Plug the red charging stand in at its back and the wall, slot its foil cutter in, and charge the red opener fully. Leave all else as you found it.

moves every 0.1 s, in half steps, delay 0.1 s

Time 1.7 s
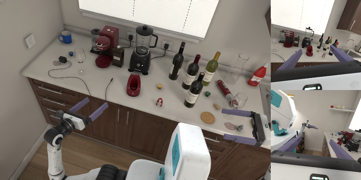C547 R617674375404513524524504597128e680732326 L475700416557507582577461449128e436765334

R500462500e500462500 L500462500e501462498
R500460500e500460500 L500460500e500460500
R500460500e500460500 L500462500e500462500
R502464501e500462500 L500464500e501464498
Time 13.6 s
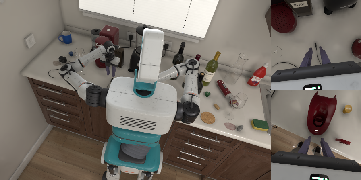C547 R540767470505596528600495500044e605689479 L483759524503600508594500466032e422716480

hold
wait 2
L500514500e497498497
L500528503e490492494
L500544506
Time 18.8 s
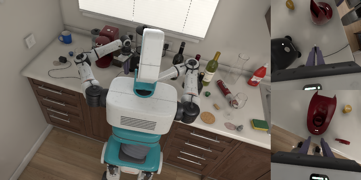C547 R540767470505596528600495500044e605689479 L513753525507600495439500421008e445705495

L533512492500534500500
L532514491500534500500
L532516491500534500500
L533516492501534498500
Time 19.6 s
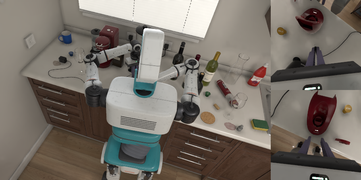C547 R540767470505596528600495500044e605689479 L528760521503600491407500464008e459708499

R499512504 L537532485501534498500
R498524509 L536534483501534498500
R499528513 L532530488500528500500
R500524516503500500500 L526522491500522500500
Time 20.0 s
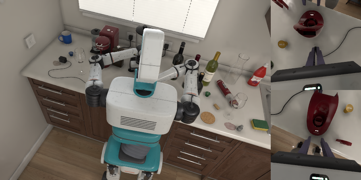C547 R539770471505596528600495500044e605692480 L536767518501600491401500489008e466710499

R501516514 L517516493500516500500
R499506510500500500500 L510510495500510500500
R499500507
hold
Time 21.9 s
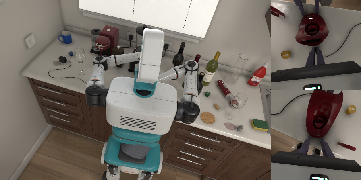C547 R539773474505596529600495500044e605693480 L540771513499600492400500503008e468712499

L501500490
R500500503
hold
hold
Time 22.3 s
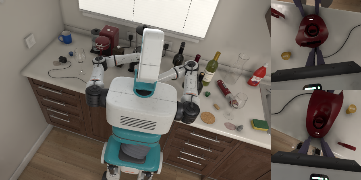C547 R539773474505596528600495500044e605693480 L540771513499600492400500502008e468712499

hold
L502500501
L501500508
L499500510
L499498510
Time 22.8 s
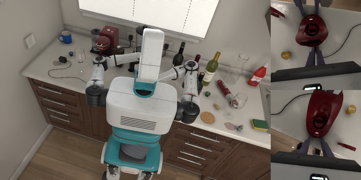C547 R539773474505596528600495500044e605693480 L540771514499600491400500503008e469712499

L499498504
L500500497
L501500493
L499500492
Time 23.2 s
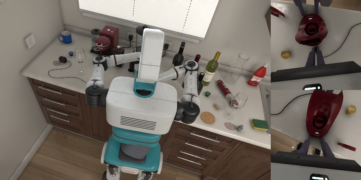C547 R539773474505596529600495500044e605693480 L540771514499600491400500502008e469711499

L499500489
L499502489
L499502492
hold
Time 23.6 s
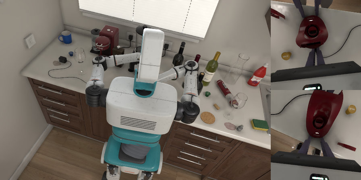C547 R540773474505596528600495500044e605693480 L540770512500600492400500502008e468712499

hold
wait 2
L500502484497500500500
L500504473496500499500
L501506466
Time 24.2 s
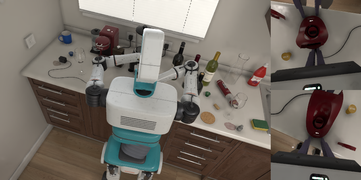C547 R539773473505596528600495500044e605693480 L540770511500600492400500502008e467712499

L500506463492502501500
L499506470
L501506477
L502506491494502500500
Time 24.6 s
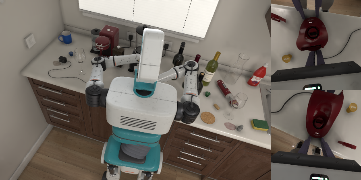C547 R539773472505596527600495501044e605693480 L539771509500600492400500501008e466712499

L503504505497502500500
L502502515
L501502517
L501502511
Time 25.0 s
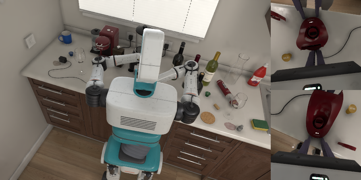C547 R539773474505596528600495500044e605693480 L540771511500600490400500502008e468712499

L500500506
hold
hold
hold
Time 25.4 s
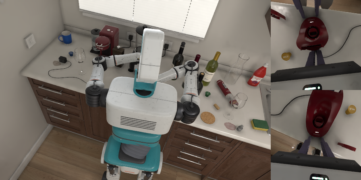C547 R540773474505596529600495500044e605693480 L540771512500600491400500502008e468712499

L500500500503500500518
hold
L500502500500500500500
hold
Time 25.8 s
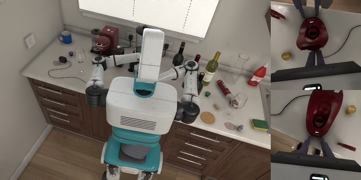C547 R540773474505596529600495500044e605693480 L540771512500600491400500502026e467712499

L500500500
hold
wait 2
R500486497 L500486500
R501470493500500500503 L502466501
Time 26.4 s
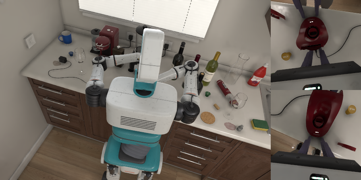C547 R540773474505596529600495500044e605692480 L540770512500600491400500502026e467711499

R511458494501500496500 L500442503
R526450501502500489510 L499426507500500500503e503448505
R546444514503502479500 L494426513498496496500e489444504
R564440527505502470507 L486436519497492492506e477456502
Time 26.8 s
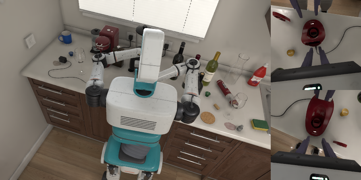C547 R544763474511595530599489500054e606685478 L540757513501600492400501502026e467701500

R572434533506500468500e508428478 L476458524493486486500e457478497
R572430533505500470507e510404467 L469478526490482481504
R570426535505500473500e515400455 L461492527490478478500
R568422535505500476508e524414452 L456500526490476475504
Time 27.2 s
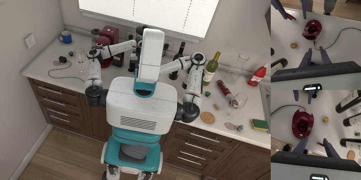C547 R559748481532589534594466499068e610666471 L534748519514598487401513490036e455700498

R567422532504502483500e533428447 L452502519488474477500
R566422531503500487506e541438443 L447500512487474478505
R567422529504500490500e550456443 L442498505489474480500
R566424528502500494505e555460434 L436498500489474480504
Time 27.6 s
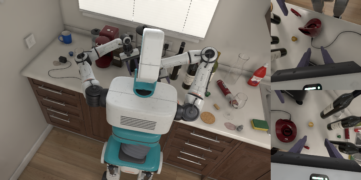C547 R576728489543583537589455497082e620652459 L521749522536592484411529466045e437706492

R568426525500500500500e565472432 L432496496486472480500
R569428521502500504500e574494437 L427496492485472481505
R573434516501498508500e579514436 L427496489486472483500
R576438513499498513503 L425496488486472483504
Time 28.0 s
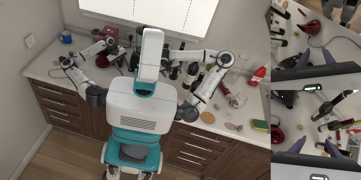C547 R590714494540583537590457498087e636651444 L507748521551584484423537447054e418709479

R580444509498498517500 L420494486485472484500
R583450506499500520500 L417494483486472485505
R585456500499500523500 L415494482486470485500
R586460496499498523500 L414496480485470487504
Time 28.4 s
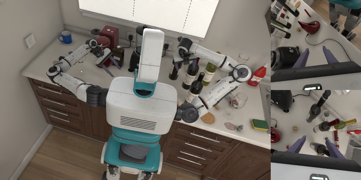C547 R608702495527589537596471500090e653661429 L489747518565576489443539428063e404708460

R587466494497498524500 L412496479485470487500
R584474491496500526500e535542448 L411496481485470487504
R573480489496500523500 L409496482486470488500
R559484490498500517500 L411496483487470491503
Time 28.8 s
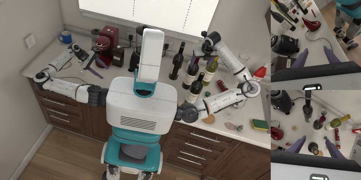C547 R626695493507594535600492501090e661670418 L469745513574568498466535413071e395700441

R541490496499500510500 L411498486487468491500
R524494497499500507500 L411500489487468491500
R510496498 L409500492487468491500
L410500493488468492504
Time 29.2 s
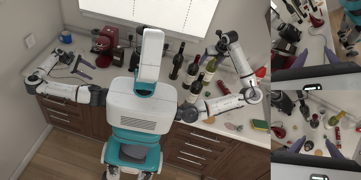C547 R634693492499594534600500502090e663673415 L449745510577562511491527404074e394691428

L413502496488466492500e500482463
L415502503488466492500e501490472
L419502511490466494500
L422506514491466495500
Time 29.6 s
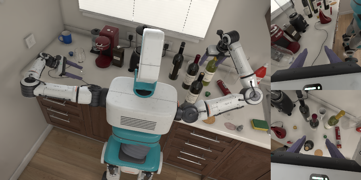C547 R634692492499594534600500502090e663673415 L427745511576559528522518404078e394688421

L423508521491466495500
L427508526492466493503
L430508532494466495500
L432510536493464496500
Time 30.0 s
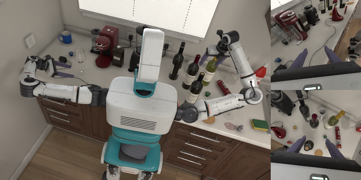C547 R634692492499594534600500502090e663673415 L413746515571557542544511411078e394688421

L433512543493464496500
L437512548495464496500
L440514557497464497500
L445514563497462497500
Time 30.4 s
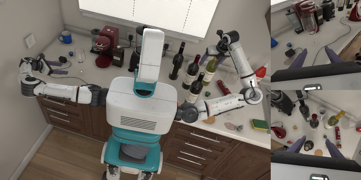C547 R634692492499594534600500502090e662673415 L398749525559557557567505426081e394690425

L449516570497462497500
L454516577498464496500
L457518582500464497500
L459518586500464500500
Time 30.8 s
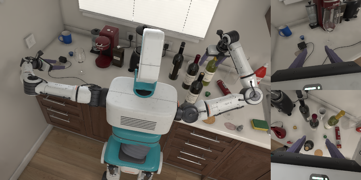C547 R634692492499594534600500502090e663673415 L387753541543557570585501447081e394695432

L465516583501466498500
L468514573501470498500
L480508544500482500500
L495502514
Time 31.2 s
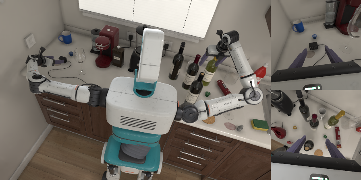C547 R634693492499594534600500502090e663673415 L380756558527557578594500467081e395701441

hold
hold
hold
hold
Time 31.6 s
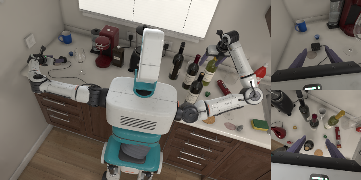C547 R634693492499594534600500502090e662673415 L379756558526557578595500468081e395701440

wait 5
L501510508500498500500
L503524518500498500497
L509538529
L510542538498498499500
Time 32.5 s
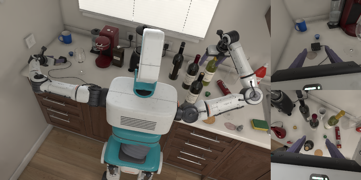C547 R634692492499594534600500502090e662673415 L380760561526557578595500469081e397705444

L511538539498498499495
L509528535500500500492
L507520525
L504512517
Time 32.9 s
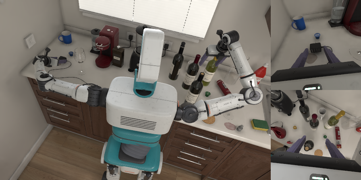C547 R634693492499594534600500502090e662673415 L382767569526557578595499469070e401711453

L502504510
hold
hold
L498500499500498500460
